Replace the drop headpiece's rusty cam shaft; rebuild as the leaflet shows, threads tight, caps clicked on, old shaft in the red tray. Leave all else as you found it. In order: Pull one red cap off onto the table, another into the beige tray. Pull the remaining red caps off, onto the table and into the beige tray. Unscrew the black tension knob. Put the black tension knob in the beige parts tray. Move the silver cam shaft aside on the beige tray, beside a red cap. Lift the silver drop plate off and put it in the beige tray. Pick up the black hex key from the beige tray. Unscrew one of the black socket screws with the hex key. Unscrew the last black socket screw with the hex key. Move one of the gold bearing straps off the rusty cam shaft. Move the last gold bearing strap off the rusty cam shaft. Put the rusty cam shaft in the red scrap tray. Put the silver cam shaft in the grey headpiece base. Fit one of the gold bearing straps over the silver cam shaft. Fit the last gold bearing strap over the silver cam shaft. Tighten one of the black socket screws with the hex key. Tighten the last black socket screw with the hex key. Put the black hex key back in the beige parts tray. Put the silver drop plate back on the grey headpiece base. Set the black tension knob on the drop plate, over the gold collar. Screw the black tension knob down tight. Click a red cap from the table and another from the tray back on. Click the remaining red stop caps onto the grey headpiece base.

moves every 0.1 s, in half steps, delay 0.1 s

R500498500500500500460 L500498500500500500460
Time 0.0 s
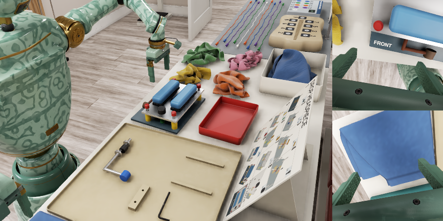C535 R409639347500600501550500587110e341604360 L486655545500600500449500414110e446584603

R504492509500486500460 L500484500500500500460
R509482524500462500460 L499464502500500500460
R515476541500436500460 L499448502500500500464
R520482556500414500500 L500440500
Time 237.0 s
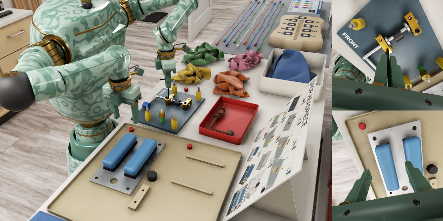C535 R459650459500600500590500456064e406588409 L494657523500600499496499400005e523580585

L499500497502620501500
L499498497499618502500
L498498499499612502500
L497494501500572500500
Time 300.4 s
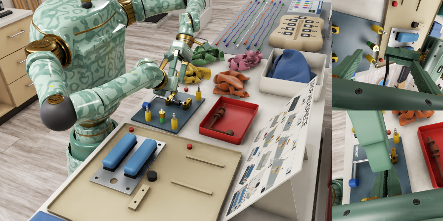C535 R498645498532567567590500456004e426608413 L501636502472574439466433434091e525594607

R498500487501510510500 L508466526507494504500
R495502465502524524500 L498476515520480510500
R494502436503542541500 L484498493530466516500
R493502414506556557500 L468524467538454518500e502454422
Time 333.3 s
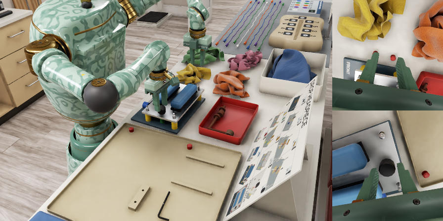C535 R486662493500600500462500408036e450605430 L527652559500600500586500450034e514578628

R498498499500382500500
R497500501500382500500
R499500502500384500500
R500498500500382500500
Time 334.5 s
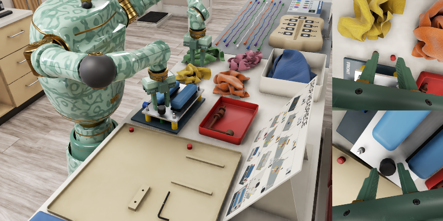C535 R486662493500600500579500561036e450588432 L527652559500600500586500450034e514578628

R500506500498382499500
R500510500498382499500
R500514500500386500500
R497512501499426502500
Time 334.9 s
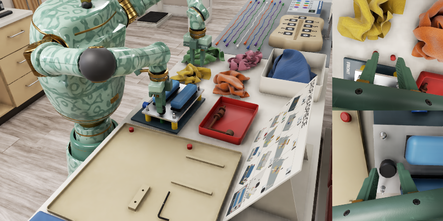C535 R486664493500600500506500600036e451585433 L527652559500600500586500450034e514578628

R497504501500472500500
hold
R500498500500500500500
hold
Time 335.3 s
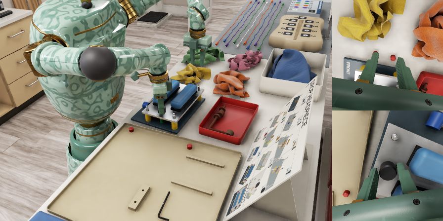C535 R486665493500600500493500600036e451584434 L527652559500600500586500450034e514578628

hold
R498500499500500500464
hold
hold
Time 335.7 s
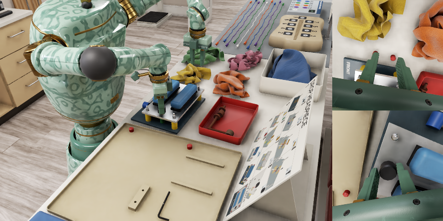C535 R486665493500600500493500600030e451585434 L527652559500600500586500450034e514578628

hold
R498498499498506499500
R500498500498544499500
R500498500500590500500
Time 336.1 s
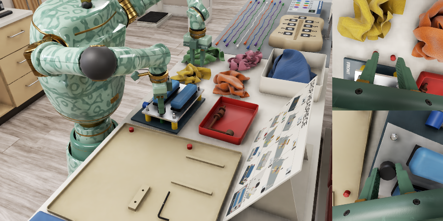C535 R486665493500600500506500600030e451585434 L527652559500600500586500450034e514578628

R500498500500614500500
R500498500500618500500
R500498500500616500500
R500498500500618500500
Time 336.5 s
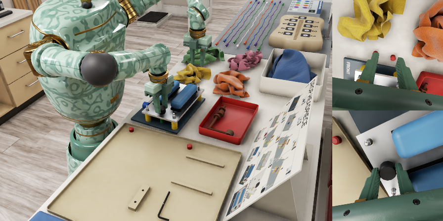C535 R486665493500600500579500562030e451589433 L527652559500600500586500450034e514578628

R500498500501618498500
R500500500501618498500
R500500500501618498500e496532491
R500500500501618498500
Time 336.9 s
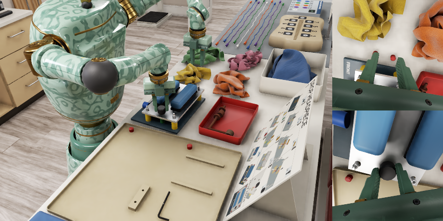C535 R486665493500600500598500479030e451595431 L527652559500600500586500450034e514578628

R500500500501618498500
R500500500501618498500
R500500500501618498500
R500500500501618498500
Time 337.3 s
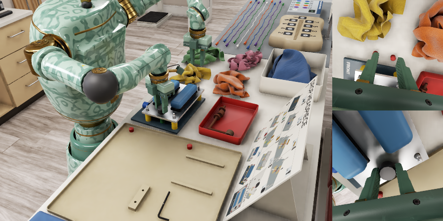C535 R486665493500600500547500412030e451601430 L527652559500600500586500450034e514578628

R498500499500618500500
R498500499500618500500
R500500500501618498500
R500500500501618498500
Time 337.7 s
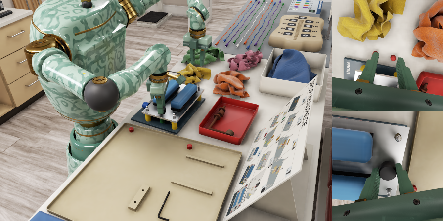C535 R486665493500600500462500407030e450608430 L527652559500600500586500450034e514578628

R500500500501618498500e496542502
R500500500501618498500
R500500500501618498500
R500500500501618498500
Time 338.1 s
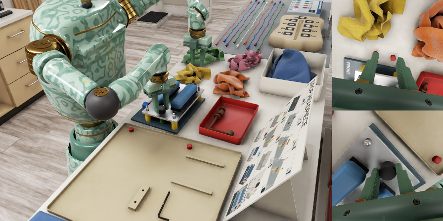C535 R486665493500600499405499470030e449616431 L527652559500600500586500450034e514578628

R500500500501616498500
R500500500501612498500e495524504
R500500500501574498500
R500500500501530498500
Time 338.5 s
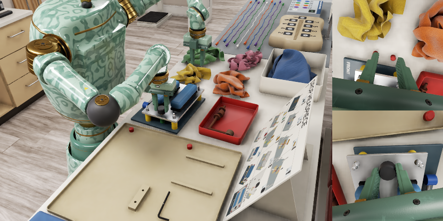C535 R486665493499600500409499542030e449621432 L527652559500600500586500450034e514578628

hold
hold
R500500500498498499510
R500500500498498499506
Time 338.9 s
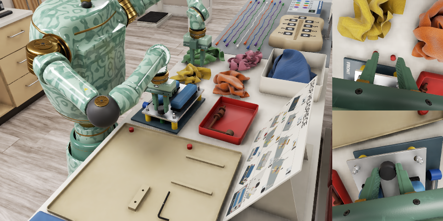C535 R486665493500600500410500544032e449621432 L527652559500600500586500450034e514578628

hold
hold
R497498501501494498500
R499490502500456500500
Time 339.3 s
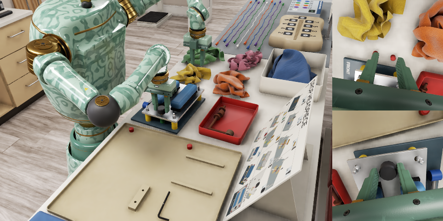C535 R486665493500600500410500543036e449621432 L527652559500600500586500450034e514578628

R500484500500412500500
R500484500500388500500
R497488501500382500500
R498492499499382502500
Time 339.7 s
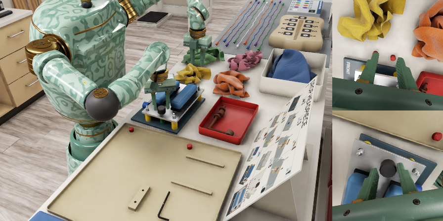C535 R486662493500600500405500470036e450612430 L527652559500600500586500450034e514578628

R500496500499382502500
R500498500500384500500
R499498502500382500500
R498498499500382500500
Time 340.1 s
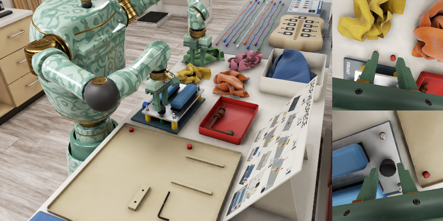C535 R486662493500600500462500408036e450604430 L527652559500600500586500450034e514578628

R500498500500382500500
R500500500500382500500
R499500502500384500500
R499498502500382500500
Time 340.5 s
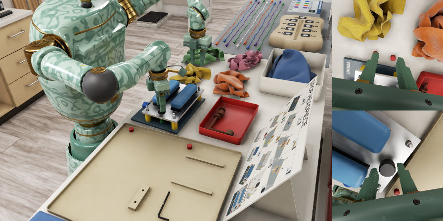C535 R486662493500600500546500411036e450597430 L527652559500600500586500450034e514578628

R498498499500384500500
R498498499500382500500
R500498500500382500500
R499498502500382500500
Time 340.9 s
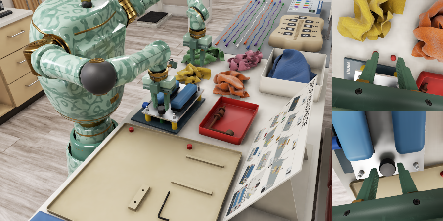C535 R486662493500600500598500478036e450591431 L527652559500600500586500450034e514578628

R499498502500384500500
R500498500500382500500
R500500500500382500500
R498502499497382501500
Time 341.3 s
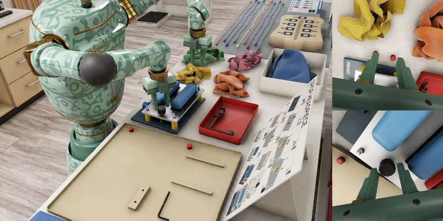C535 R486662493500600500580500560036e451587432 L527652559500600500586500450034e514578628

R497506501497382501500
R500510500500382500500
R500516500500388500500
R500510500500426500500
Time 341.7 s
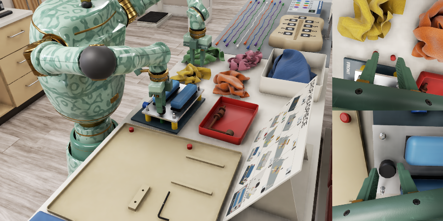C535 R486664493500600500506500600036e451584434 L527652559500600500586500450034e514578628

R499504502500470500500
hold
R498498499
R498498499500500500464
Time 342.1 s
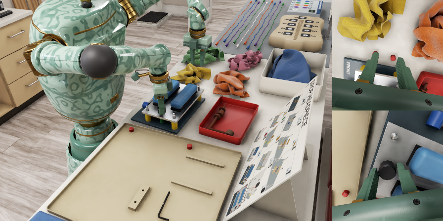C535 R486665493500600500493500600036e451584434 L527652559500600500586500450034e514578628

hold
hold
hold
R500500500500506500500
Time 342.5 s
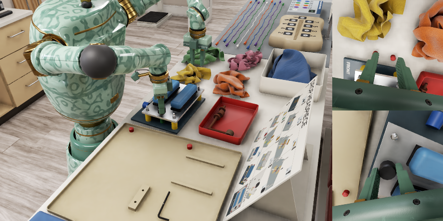C535 R486665493500600500493500600031e451584434 L527652559500600500586500450034e514578628

R498500499500544500500
R497500501500590500500
R497500501500614500500
R497500501500618500500e499526490
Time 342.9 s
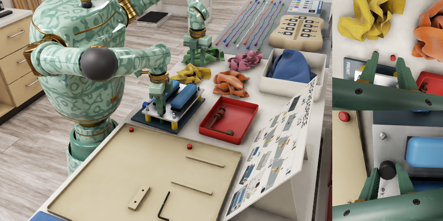C535 R486665493500600500545500589031e451586434 L527652559500600500586500450034e514578628

R497500501500618500500
R497500501500618500500
R497500501500618500500
R499500502501618498500
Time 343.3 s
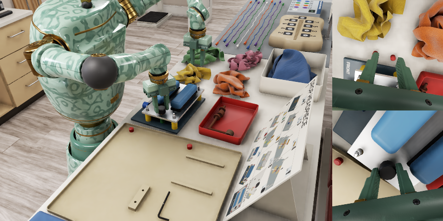C535 R486665493500600499598500522031e451591432 L527652559500600500586500450034e514578628

R499500502501618498500
R499500502501618498500
R499500502501618498500
R499500502501616498500
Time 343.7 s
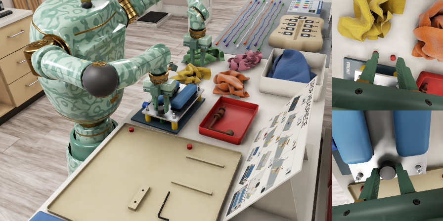C535 R486665493499600499580500439031e451597431 L527652559500600500586500450034e514578628

R499500502501618498500
R500500500501618498500
R500500500501616498500
R500500500501618498500
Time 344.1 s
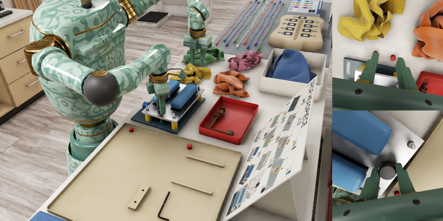C535 R486665493499600500506500400031e450603430 L527652559500600500586500450034e514578628

R500500500499620497500
R500500500499618497500e496542500
R500500500501618498500
R500500500501618498500
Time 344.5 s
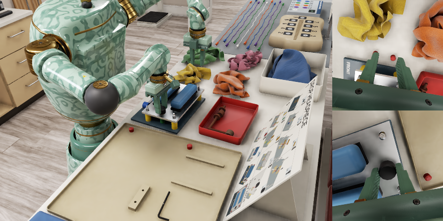C535 R486665493500600499427500432031e450611430 L527652559500600500586500450034e514578628

R500500500501618498500
R498500499501618498500
R498500499501620498500
R498500499501614498500
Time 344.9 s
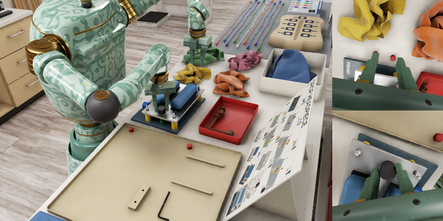C535 R486665493499600499401500513031e449618431 L527652559500600500586500450034e514578628

R498500499501574498500
hold
hold
hold
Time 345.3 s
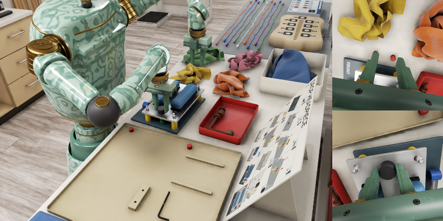C535 R486665493500600500410500544031e449622432 L527652559500600500586500450034e514578628

R498500499500500500500
hold
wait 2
R498500499500498500510
R498500499500498500505
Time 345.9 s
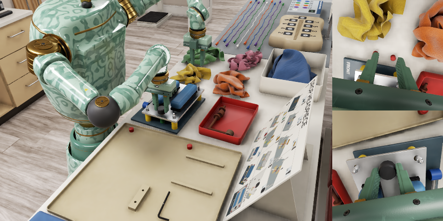C535 R486665493500600500411500545034e449622432 L527652559500600500586500450034e514578628

hold
hold
R497496501498484499500
R497488501498442499500
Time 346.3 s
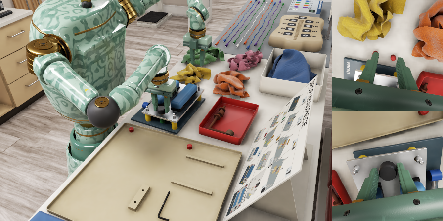C535 R486665493500600500410500543036e449621432 L527652559500600500586500450034e514578628

R500484500500402500500
R500486500500384500500
R500490500500382500500
R499494502500382500500
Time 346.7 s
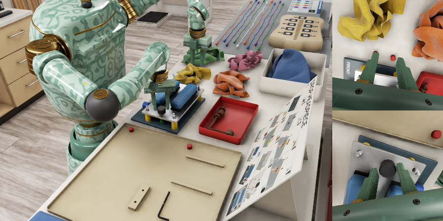C535 R486663493500600499403500474036e450612430 L527652559500600500586500450034e514578628

R500498500499384502500
R498498499499382502500
R498498499500382500500
R497498501500382500500
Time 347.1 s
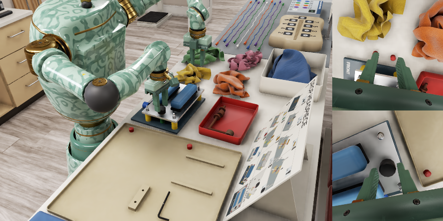C535 R486662493500600499457499410036e450604430 L527652559500600500586500450034e514578628

R500498500500382500500
R500498500500382500500
R500498500500382500500
R499498502500382500500
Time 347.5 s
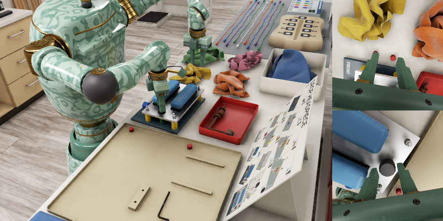C535 R486662493500600500542500409036e450597430 L527652559500600500586500450034e514578628

R499498502499384502500e501480503
R499500502499382502500
R500500500500382500500
R498498499500384500500
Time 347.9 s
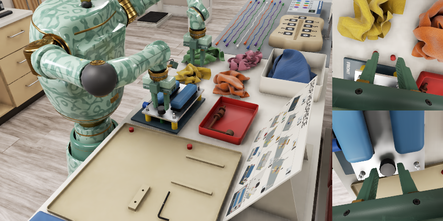C535 R486662493500600499597500474036e451592431 L527652559500600500586500450034e514578628

R498498499500384500500
R500498500500382500500
R500500500499382502500
R499502502499382502500
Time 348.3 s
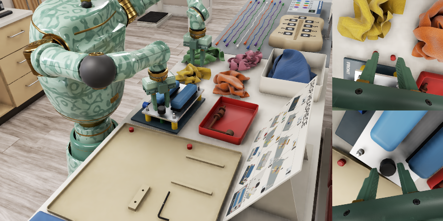C535 R486662493500600500582500557036e451587433 L527652559500600500586500450034e514578628

R499506502500382500500
R497514501500382500500
R498514499500396500500
R500508500500440500500
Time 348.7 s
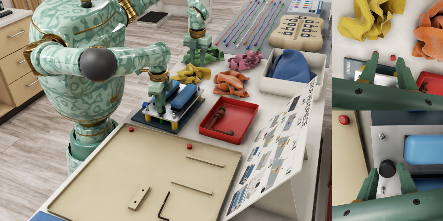C535 R486664493500600500510500599036e451584434 L527652559500600500586500450034e514578628

R500502500
hold
hold
R498498499500500500464
